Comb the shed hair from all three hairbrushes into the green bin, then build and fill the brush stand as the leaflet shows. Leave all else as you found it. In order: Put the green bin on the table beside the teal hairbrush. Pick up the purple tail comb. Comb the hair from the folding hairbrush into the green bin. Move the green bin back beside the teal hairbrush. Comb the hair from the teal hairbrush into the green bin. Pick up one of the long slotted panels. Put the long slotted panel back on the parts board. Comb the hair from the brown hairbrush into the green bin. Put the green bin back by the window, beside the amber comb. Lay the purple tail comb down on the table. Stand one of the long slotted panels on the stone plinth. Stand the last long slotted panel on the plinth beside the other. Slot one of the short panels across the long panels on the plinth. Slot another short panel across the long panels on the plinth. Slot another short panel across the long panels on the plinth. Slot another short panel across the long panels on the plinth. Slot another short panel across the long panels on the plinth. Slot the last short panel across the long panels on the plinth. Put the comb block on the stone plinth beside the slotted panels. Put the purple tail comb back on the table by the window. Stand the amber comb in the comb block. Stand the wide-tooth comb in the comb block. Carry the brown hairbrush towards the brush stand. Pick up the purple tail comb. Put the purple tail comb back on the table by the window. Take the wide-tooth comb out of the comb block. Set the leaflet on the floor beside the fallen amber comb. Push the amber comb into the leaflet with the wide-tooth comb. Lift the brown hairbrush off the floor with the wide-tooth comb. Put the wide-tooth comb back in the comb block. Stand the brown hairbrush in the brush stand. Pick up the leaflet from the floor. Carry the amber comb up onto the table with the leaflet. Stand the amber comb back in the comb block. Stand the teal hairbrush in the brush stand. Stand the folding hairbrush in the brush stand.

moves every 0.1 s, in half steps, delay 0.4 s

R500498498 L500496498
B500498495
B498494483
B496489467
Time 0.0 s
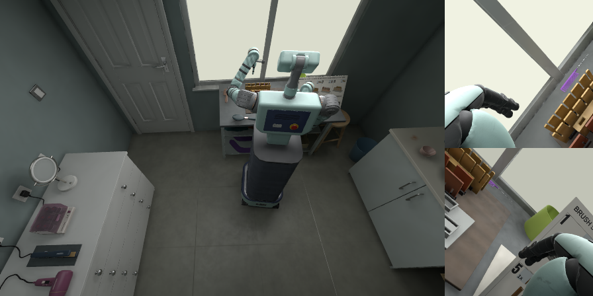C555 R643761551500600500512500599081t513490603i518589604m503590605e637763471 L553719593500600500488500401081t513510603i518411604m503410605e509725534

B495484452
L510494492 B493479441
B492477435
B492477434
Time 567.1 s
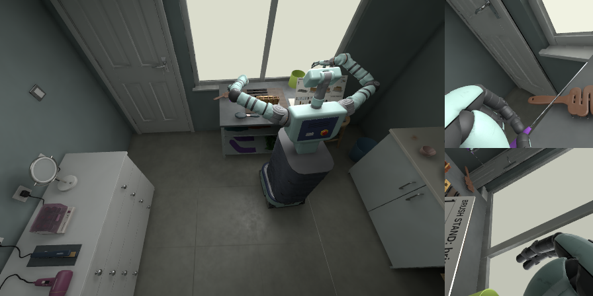C555 R691732604485592536414470541072t513497605i517581605m504582605e759719523 L513768590503598520596503472000t515469590i516455591m505462553e513707504

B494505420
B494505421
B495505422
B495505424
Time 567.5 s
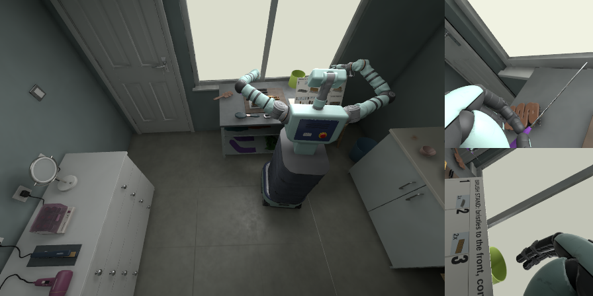C555 R721731587493592539425470559072t513497605i517581605m504582605e770719493 L544768612507598519588503452000t515469590i516455591m505462553e526707528

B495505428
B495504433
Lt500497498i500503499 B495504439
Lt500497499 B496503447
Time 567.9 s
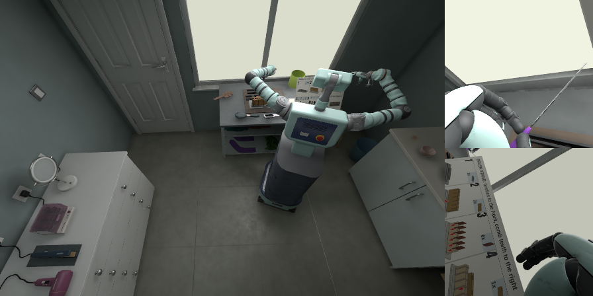C555 R749731561503592539441470575072t513497605i517581605m504582605e774719458 L583768628511598517574503432000t515469590i516455591m505462553e546707551

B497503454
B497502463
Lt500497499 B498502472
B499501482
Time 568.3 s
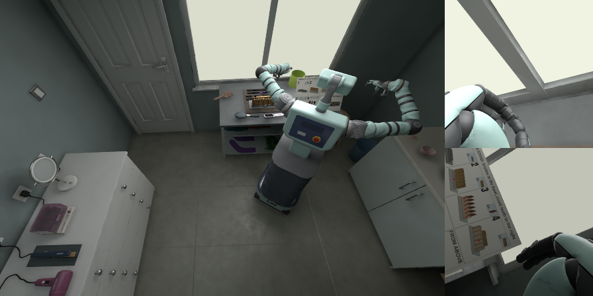C555 R768732534511592538458470586072t513497605i517581605m504582605e770719428 L619768633515598514558503419000t515467589i516457590m505462553e566707566

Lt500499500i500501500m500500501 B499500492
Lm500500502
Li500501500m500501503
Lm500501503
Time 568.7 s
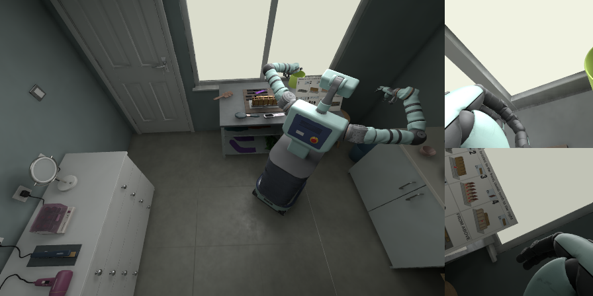C555 R775732517515592536469470590072t513497605i517581605m504582605e766719412 L640768633516598512548503412000t515466589i516457590m505462553e579707572

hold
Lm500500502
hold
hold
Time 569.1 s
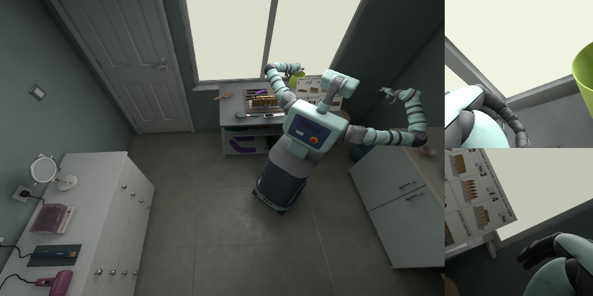C555 R776731514516592536470470590072t513497605i517581605m504582605e765719410 L642768633516598512547503412000t515467590i516457591m505463554e581707573

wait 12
Lt500499501i500500502m500500501
Lt500505506i498491510m500502508
Lt499522514i498474515m498491532
Lt498535513i501461510m497467544
Lt499534507i503469503m497453537
Li504480498m500460517
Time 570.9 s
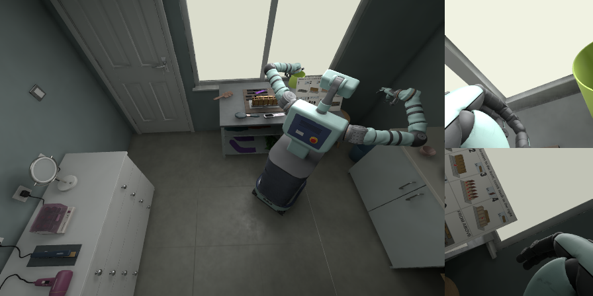C555 R776731515516592536470470590072t513497605i517581605m504582605e765719410 L642768633516598512547503412000t515467590i516457592m505463557e581707573

Lt500513498
Li501495499m501487499
Lm500492500
hold
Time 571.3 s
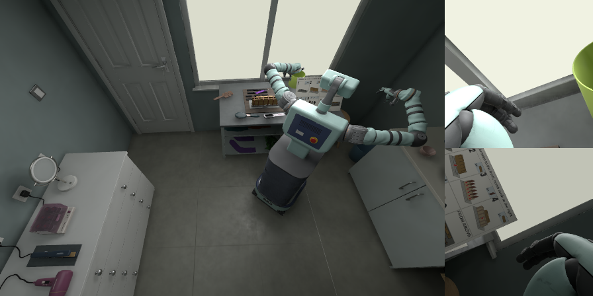C555 R776731515516592536470470590072t513497605i517581605m504582605e765719410 L642768633516598512547503412065t513501605i516418606m502429605e581707573

Lm500498500
L493498498499500501500t499495501i500509501m500507500
L480498499494498503500t499490501i500514501m500512500
L460500499488496505500t500487501i500514501m500512500
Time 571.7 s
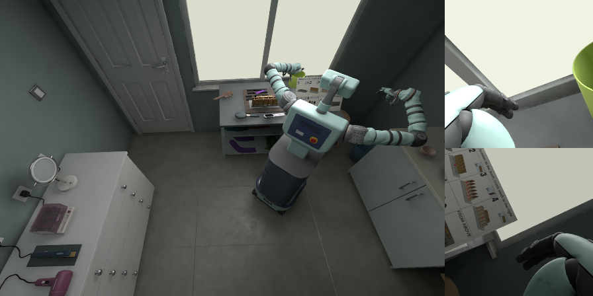C555 R776731515516592536470470590072t513497605i517581605m504582605e765719410 L642768633516598512547503412081t513510603i518411604m503411605e581707573

L441502498483496508500t500488500i500511500m500512500
L422504499478496509500t500489500i500511500m500512500
L409508500480496511500t500489500i500505500m500511500
L402512498481496509500t500495500i500504500m500505500
L400516498484496507500t500496500i500503500m500503500
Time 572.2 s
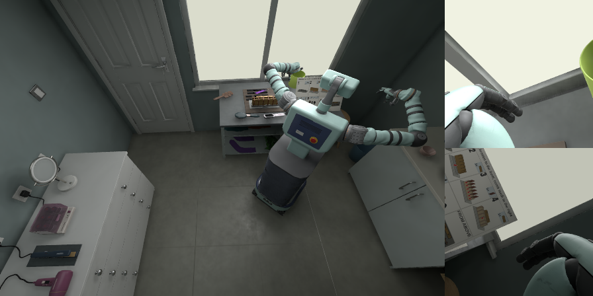C555 R776732515516592536470470590072t513497605i517581605m504582605e765719410 L639769633515598509548501412070t513503605i518422605m503419605e579707572

L400516498487498507500t500501500i500501500
L398516496490498507500t500496499i500503499m500503499
L403518495491498505500t500499500i500501500m500501500
L408522495491498505500t500498500i500502500m500501500
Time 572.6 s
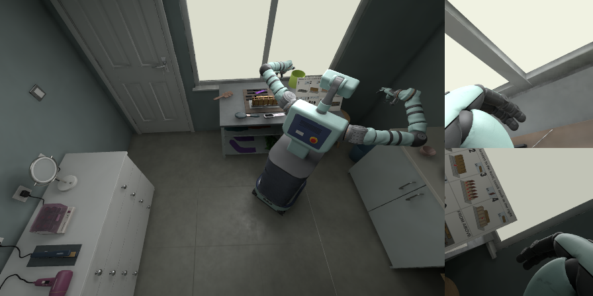C555 R776731515516592536470470590072t513497605i517581605m504582605e765719410 L619771632507599493551490415043t513489605i518433606m504434605e571706569

L422526496493498504500i500499500
L441532492494498503500
L464538490i500499500
L482538489499500501500m500499500
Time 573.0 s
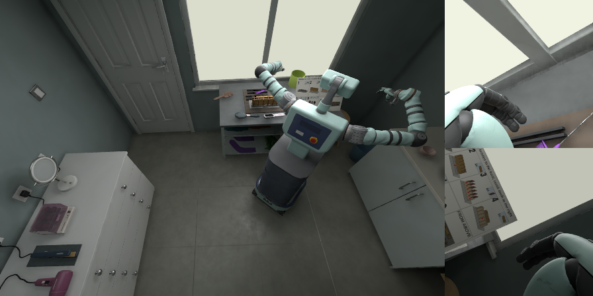C555 R776731515516592536470470590072t513497605i517581605m504582605e765719410 L597776632503599485553485416038t513487604i518436605m504436605e562705563

L493532490
L499524493
L500512494
hold
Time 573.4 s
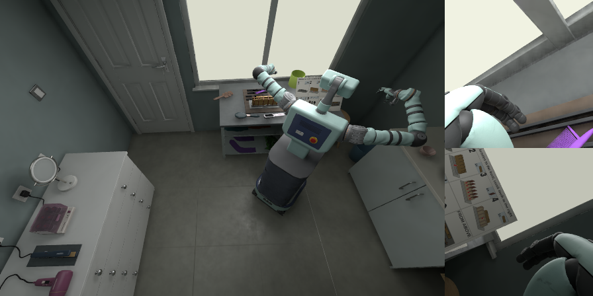C555 R776731515516592536470470590072t513497605i517581605m504582605e765719410 L583784631501598480554482418038t513486605i518435605m504436605e558706561

hold
hold
L500502497
L502510496
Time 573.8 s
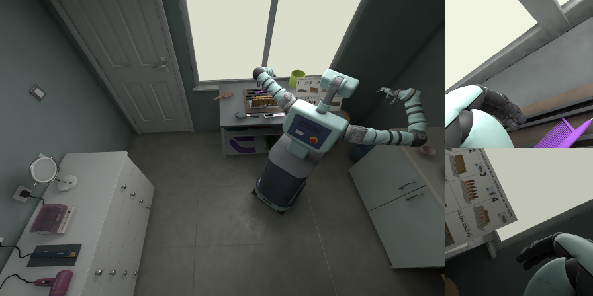C555 R776731515516592536470470590072t513497605i517581605m504582605e765719410 L583790629501598479554482418039t513486605i518435605m504435605e559708562

L503518494
L503522492499500501500
L502522493
L502520493
L500516494
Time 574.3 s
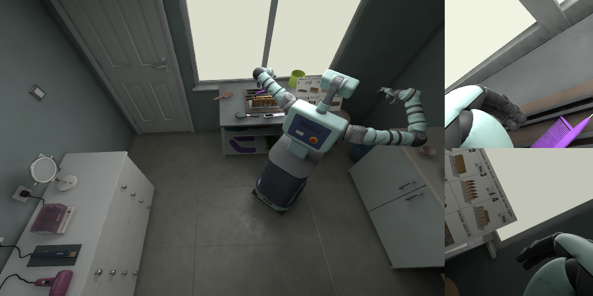C555 R776731515516592536470470590072t513497605i517581605m504582605e765719410 L583791629501598479554482418039t513486605i518435605m504435605e559708562

L500514494
L500510494
L499506496
hold
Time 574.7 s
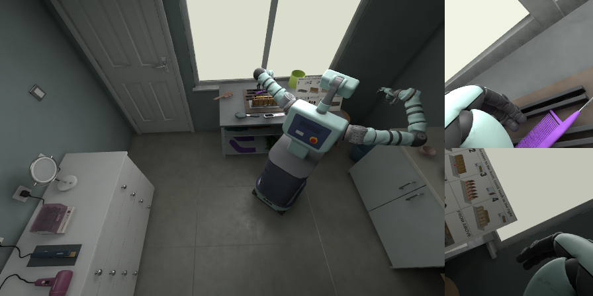C555 R776731515516592536470470590072t513497605i517581605m504582605e765719410 L583797628500598479554482418039t513486605i518435605m504435605e560710564

hold
hold
Lt500495500i500505500m500505500
hold
